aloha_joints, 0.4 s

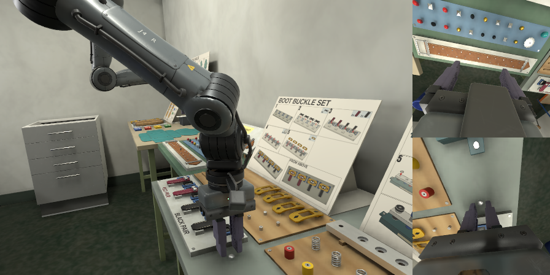R joints -25 45 -2 75 -47 -31 -37, 199 -519 825, 0 0 -100, -100 1 0, 21. L joints -13 -2 9 113 3 -100 -12, 350 303 1002, 0 0 -100, 0 -100 0, 94. Torso joints 674. Base. Camera 28 -943 1130, 31 93 -20, 94 -33 -7
[-0.225, -0.027, 0.158, 1.971, 0.050, -1.745, -0.209, 1.00, -0.433, 0.777, -0.028, 1.309, -0.812, -0.537, -0.646, 0.23, 0.674, 0.000, 0.000, 0.000]

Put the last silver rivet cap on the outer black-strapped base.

[-0.224, -0.027, 0.159, 1.971, 0.049, -1.745, -0.209, 1.00, -0.406, 0.763, -0.052, 1.265, -0.787, -0.528, -0.674, 0.23, 0.674, 0.000, 0.000, 0.000]
